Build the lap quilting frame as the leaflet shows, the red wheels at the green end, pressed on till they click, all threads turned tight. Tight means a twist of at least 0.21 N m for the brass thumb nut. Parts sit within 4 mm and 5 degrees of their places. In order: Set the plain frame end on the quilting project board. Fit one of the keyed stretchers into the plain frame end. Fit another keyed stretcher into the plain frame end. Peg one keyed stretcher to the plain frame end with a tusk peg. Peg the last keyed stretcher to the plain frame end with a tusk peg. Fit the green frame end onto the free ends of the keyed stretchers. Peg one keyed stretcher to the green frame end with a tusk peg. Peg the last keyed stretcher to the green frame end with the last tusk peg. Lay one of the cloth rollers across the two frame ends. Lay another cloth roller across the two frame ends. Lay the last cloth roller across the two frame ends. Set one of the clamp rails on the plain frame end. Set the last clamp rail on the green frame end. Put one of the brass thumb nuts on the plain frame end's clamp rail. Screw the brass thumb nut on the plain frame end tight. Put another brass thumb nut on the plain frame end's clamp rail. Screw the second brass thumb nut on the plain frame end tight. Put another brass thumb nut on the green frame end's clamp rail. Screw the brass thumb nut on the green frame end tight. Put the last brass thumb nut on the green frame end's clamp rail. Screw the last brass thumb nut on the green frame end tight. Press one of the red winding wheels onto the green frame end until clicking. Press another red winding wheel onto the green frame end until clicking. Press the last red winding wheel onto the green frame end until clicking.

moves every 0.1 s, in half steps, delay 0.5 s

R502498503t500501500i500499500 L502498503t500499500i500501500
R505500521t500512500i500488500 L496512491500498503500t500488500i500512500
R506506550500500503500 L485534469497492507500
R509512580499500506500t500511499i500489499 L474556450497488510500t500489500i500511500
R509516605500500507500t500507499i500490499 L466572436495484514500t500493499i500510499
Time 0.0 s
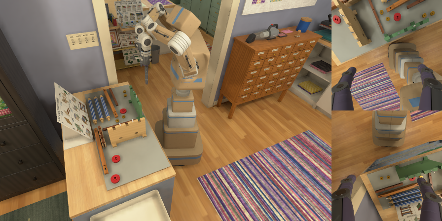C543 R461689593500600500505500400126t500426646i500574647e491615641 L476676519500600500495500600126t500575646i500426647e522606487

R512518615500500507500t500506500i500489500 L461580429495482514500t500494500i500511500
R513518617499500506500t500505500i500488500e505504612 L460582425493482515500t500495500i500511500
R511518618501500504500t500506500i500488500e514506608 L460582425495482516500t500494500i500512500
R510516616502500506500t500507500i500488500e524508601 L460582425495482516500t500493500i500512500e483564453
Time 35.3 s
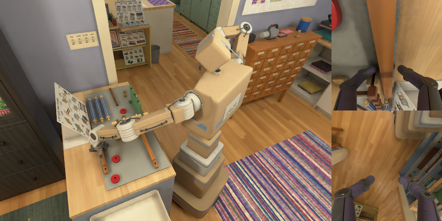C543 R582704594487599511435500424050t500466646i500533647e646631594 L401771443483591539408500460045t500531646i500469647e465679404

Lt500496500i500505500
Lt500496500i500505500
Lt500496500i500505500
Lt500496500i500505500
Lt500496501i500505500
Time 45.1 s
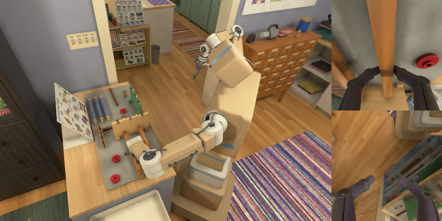C543 R565704564485599507457500410050t500466646i500533647e627631580 L456766433480588543409500459017t500517645i500484646e497677358

L491496531
L492498523
L494498519
L498498514
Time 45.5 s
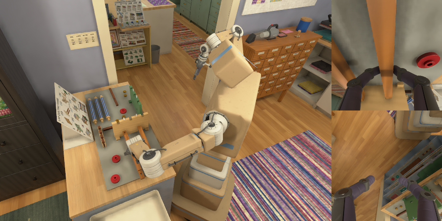C543 R565704564485599508457500410050t500466646i500533647e627631580 L455765436480588543409500459017t500517645i500484646e495678360

L499500508503500500500
L502508503507500503500
L503514498509500506500
L505510496508500504500
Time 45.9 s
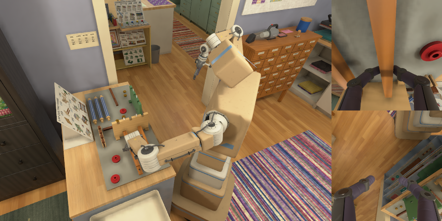C543 R565704564485599507457500410050t500466646i500533647e627631580 L452765441481588543409500459017t500517645i500484646e493678366

hold
hold
L503500498
R503500500500498500500t500505500i500495500 Lt500478490i500533482
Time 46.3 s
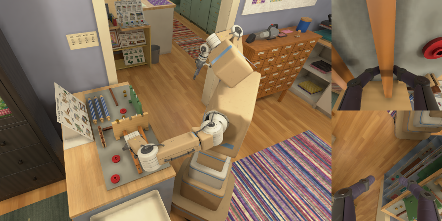C543 R565704564485599507457500410050t500466646i500533647e627631580 L452767443479586546409500459017t500517645i500484646e494680366

R496510518501492502500 Lt500492497i500512495
R485524541500484503500i500495500 Lt500501500i500499500
R474534563498476504500t500505500i500495500 Lt500503500i500497500
R468536578499470506500t500507498i500489497 L504500499t500505500i500496500
R468530582501470504500t500503500i500497500 Lt500513500i500487500
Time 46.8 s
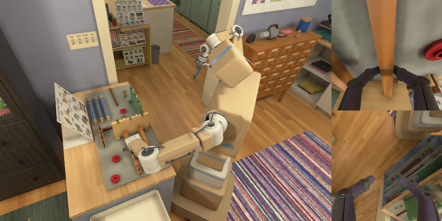C543 R565704564485599507457500410050t500466646i500533647e627631580 L452767443479585548409500459017t500517645i500484646e494681365

R474518576502472506500t500507498i500488497 L505496496t500511500
R479508560502478506500t500498501i500503501 L509478486t500507500i500492500
R486502542501484504500t500498501 L514460475t500501500
R494498519502492503500 L521444465497500500500
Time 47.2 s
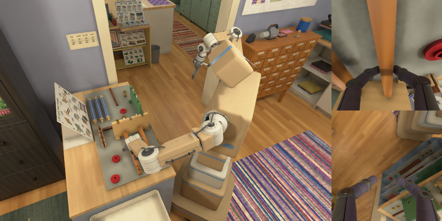C543 R560709574482598504470498405037t500473646i500527647e627638584 L452767443479585548409500459023t500520646i500481646e494681365

L529434459493498497500
L540420453488498497500
L552412450482498496500
L558406448479498495500e499444496
